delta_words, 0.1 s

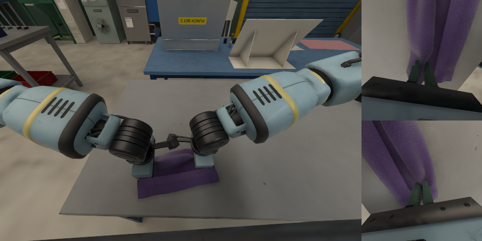R 60 432 215, 0 98 21, -7 -21 98, 8. L -101 432 186, -1 98 18, 5 18 -98, 14. Base. Head -3 48. Camera 476, 0 74 67, 100 0 0

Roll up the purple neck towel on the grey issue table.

R right 1 up 8 near 2 tipnear 2 close 1 L left 1 up 9 away 5 tipnear 1 close 6 B500500500
